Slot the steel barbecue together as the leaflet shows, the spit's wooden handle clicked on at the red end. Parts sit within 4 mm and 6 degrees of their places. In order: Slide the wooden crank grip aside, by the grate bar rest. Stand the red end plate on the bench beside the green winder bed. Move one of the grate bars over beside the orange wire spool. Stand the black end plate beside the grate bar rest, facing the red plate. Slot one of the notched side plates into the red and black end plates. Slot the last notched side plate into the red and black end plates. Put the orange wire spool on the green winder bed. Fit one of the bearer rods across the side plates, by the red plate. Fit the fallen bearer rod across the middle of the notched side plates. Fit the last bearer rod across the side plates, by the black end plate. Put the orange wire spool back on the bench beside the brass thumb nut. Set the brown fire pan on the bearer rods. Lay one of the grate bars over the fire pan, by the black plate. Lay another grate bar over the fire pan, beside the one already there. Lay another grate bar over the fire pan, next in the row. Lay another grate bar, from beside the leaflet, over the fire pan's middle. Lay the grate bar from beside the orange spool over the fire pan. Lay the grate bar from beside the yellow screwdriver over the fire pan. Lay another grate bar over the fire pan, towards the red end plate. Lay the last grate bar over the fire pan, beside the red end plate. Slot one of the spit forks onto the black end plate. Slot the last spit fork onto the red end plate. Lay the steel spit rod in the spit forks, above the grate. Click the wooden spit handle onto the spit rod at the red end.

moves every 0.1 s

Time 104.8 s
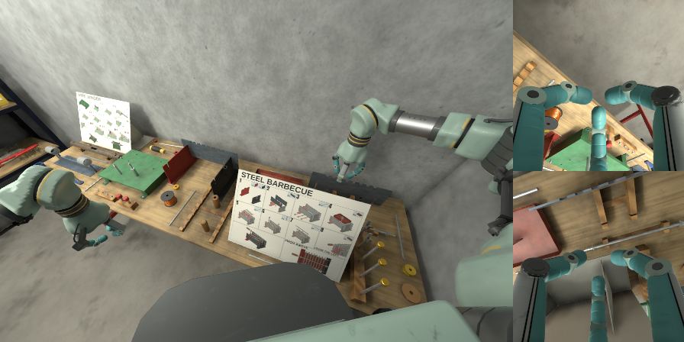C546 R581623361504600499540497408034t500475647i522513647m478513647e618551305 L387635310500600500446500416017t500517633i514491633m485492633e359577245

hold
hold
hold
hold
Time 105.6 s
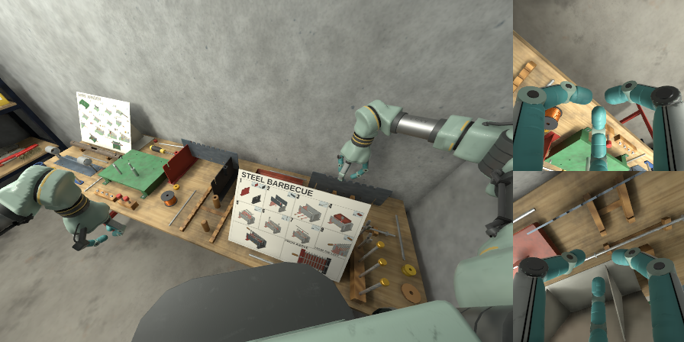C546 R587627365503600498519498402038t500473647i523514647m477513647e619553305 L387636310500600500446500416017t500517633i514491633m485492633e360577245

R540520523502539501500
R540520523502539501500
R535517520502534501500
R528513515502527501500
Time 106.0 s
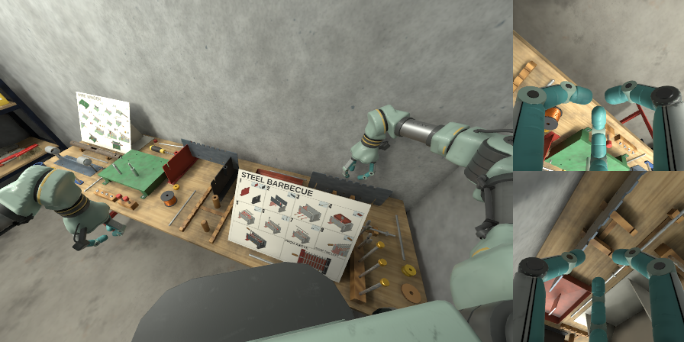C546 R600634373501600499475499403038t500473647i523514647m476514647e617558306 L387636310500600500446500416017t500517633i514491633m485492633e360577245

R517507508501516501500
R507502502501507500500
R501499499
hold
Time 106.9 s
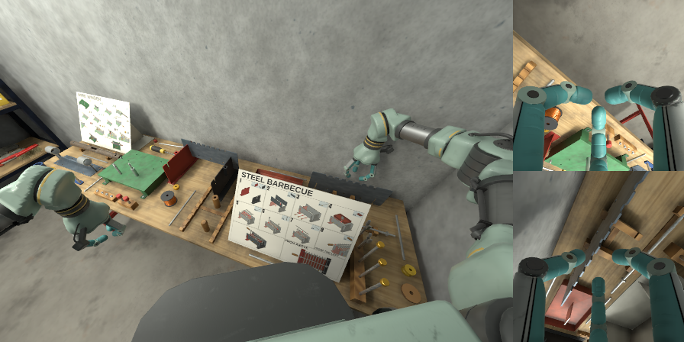C546 R603638375500600500465500406038t500473647i523514647m476514647e616561307 L387636310500600500446500416017t500517633i514491633m485492633e360577245

R500529499
R500530499
R501528499
R500522499
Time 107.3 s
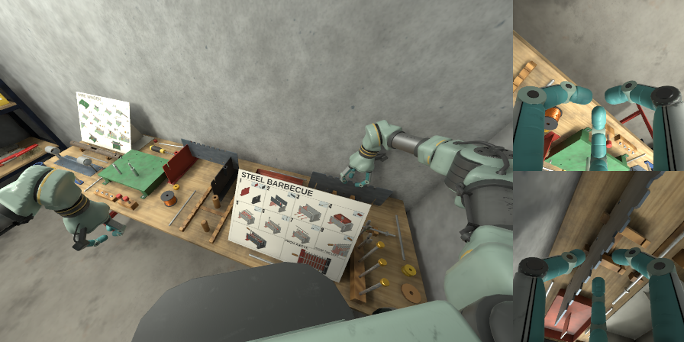C546 R604648375500600500465500406038t500473647i523514647m476514647e614567308 L387636310500600500446500416017t500517633i514491633m485492633e360577245

R500515498
hold
R500502498
hold
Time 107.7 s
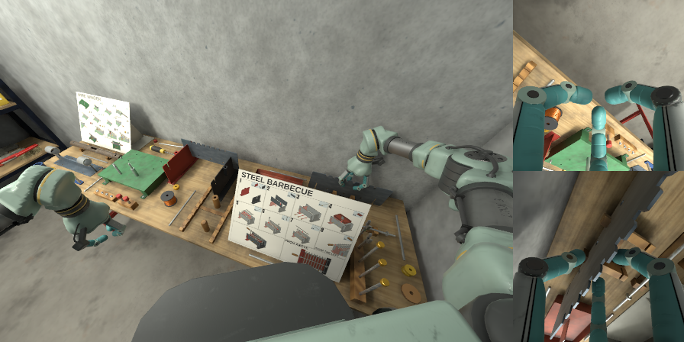C546 R604653375500600500465500406038t500473647i523514647m476514647e613569309 L387636310500600500446500416017t500517633i514491633m485492633e360577245

hold
hold
Rt500504500i496497500m504498500
Rt500505500
Rt500505500i495497500m504497500
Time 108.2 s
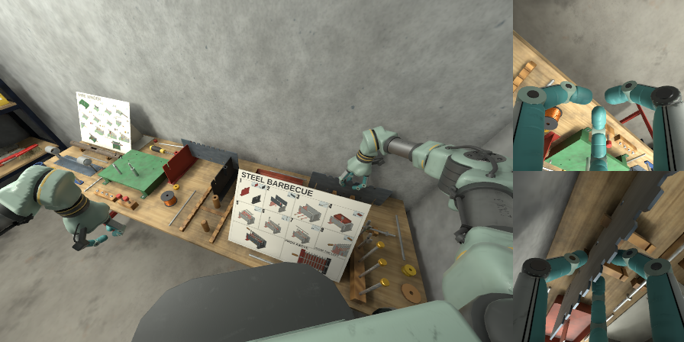C546 R604653375500600500465500406031t500477647i521512647m479512647e613569309 L387636310500600500446500416017t500517633i514491633m485492633e360577245

Rt500505500i495497500m504497500
Rt500505500i495497500m504497500
Rt500505500i495497500m505498500
Rt500505500i495497500m505498500
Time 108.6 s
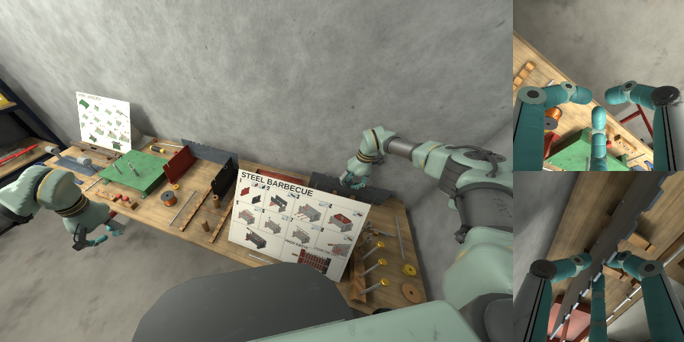C546 R603653375500600500465500406019t500483647i515509647m484509647e613569309 L387636310500600500446500416017t500517633i514491633m485492633e360577245

Rt500505500i495497500m505498500
Rt500505500i495497500m505497500
Rt500505500i495497500m505497500
Rt500505500i494497500m505497500
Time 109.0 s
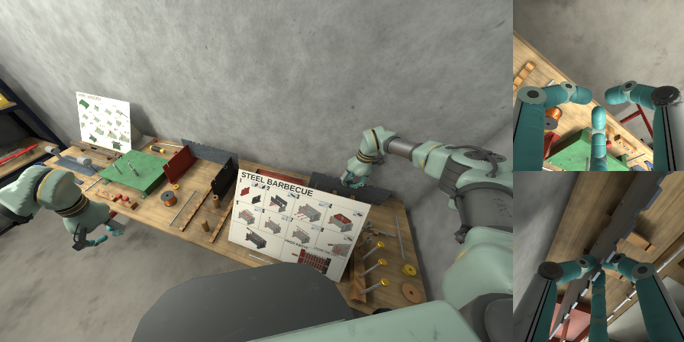C546 R604653375500600500465500406008t500489647i510506647m489506647e613569309 L387636310500600500446500416017t500517633i514491633m485492633e360577245

Rt500505500i494497500m505497500
Rt500501499i496497499m501499499
Rt500514492i483488487m517489488
Rt500527481i469480470m531481472
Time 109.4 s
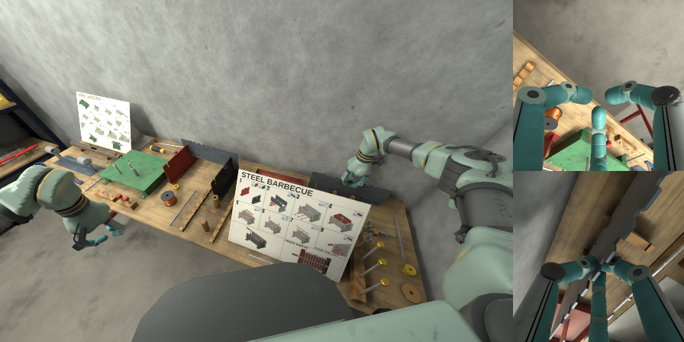C546 R604653375500600500465500406000t500490647i505504646m494504646e613569309 L387636310500600500446500416017t500517633i514491633m485492633e360577245

Rt500535472i463477456m538477458
hold
Ri463478457
R500496499t500533474m536478460
R500493499
R500489499
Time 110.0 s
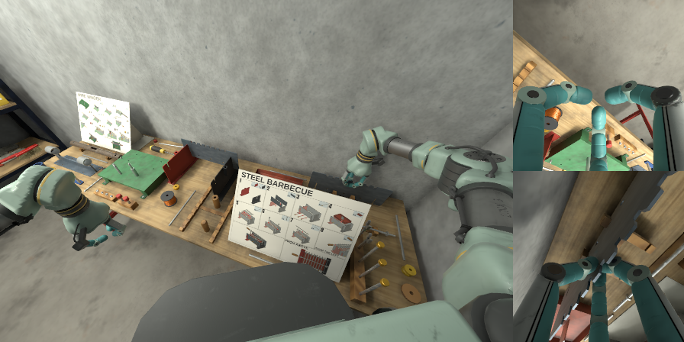C546 R604653375500600500465500406000t500492646i504504646m495504645e613569309 L387636310500600500446500416017t500517633i514491633m485492633e360577245

R499480499
R499472499
R499467498
R499466497
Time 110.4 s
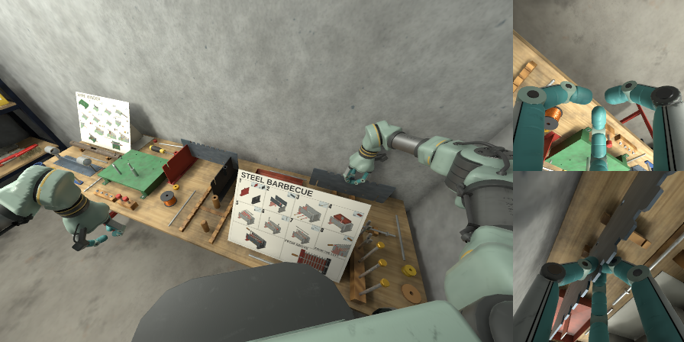C546 R603646375500600500465500406000t500492646i504504646m495504645e614565307 L387636310500600500446500416017t500517633i514491633m485492633e359577244

R497465492
R494461485
R489460472
R485461461
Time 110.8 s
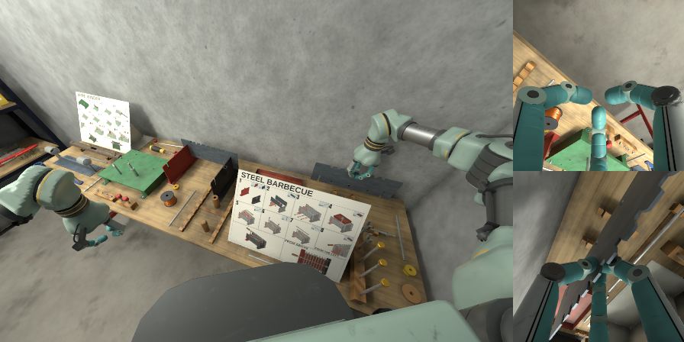C546 R602634371500600500465500406000t500492646i504504646m495504645e619559303 L387636310500600500446500416017t500517633i514491633m485492633e359577244

R485467459
R487473466
R492483479
R495491490500500500500
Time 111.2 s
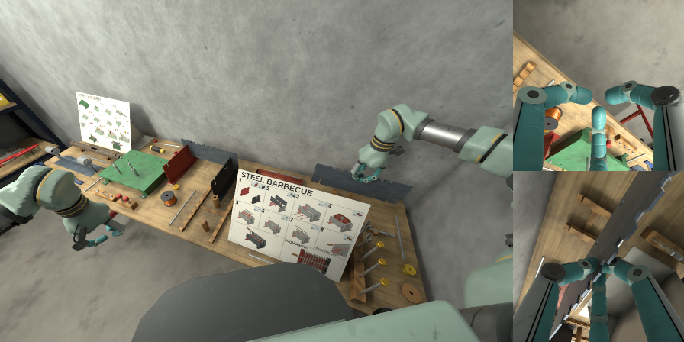C546 R597626359500600500465500406000t500492646i504504646m495504645e626555295 L387635310500600500446500416017t500517633i514491633m485492633e359577245

hold
hold
hold
hold
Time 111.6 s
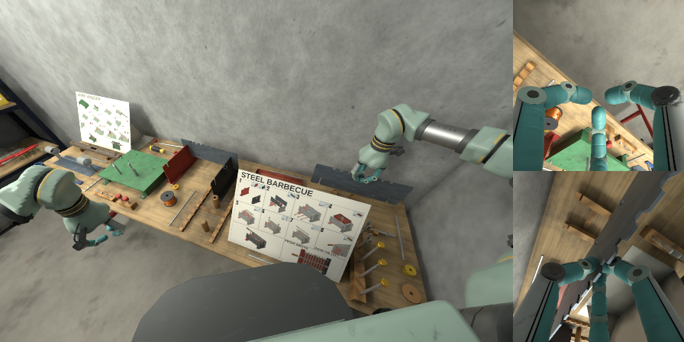C546 R597626358501600500465500406000t500492646i504504646m495504645e627555294 L387636310500600500446500416017t500517633i514491633m485492633e359577245

B503505500
B509515500
B516527500
B522538500
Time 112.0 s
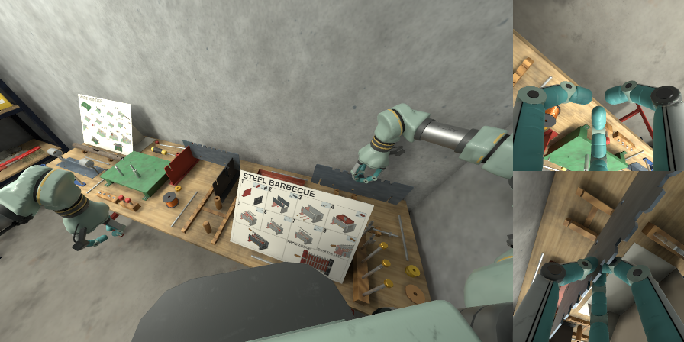C546 R596626359500600500465500406000t500492646i504504646m495504645e623555296 L385635311499600500446500416017t500517633i514491633m485492633e356577246

B528547501
B532554501
B534558501
B535560500
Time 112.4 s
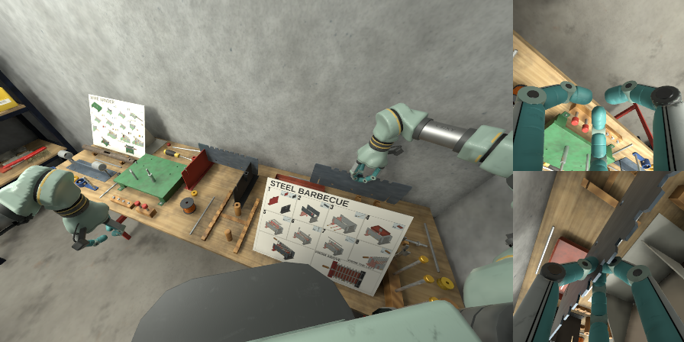C546 R596625359501600500465500406000t500492646i504504646m495504645e626555295 L387636310500600499446500416017t500517633i514491633m485492633e360577245

B535559500
B533555500
B529550500
B525543500
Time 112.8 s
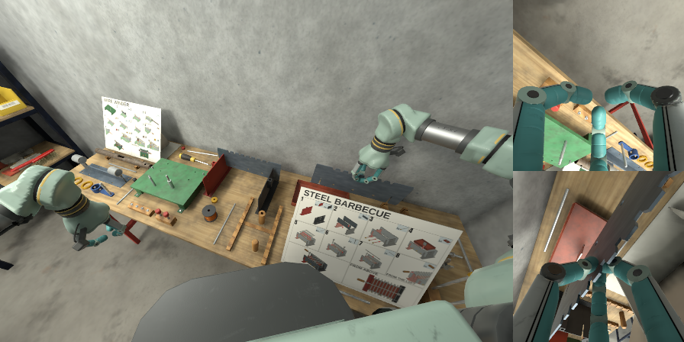C546 R598625358501600500465500406000t500492646i504504646m495504645e628555294 L388636310500600500446500416017t500517633i514491633m485492633e360577244

B520535500
B514524501
R504497498 B507512500
hold
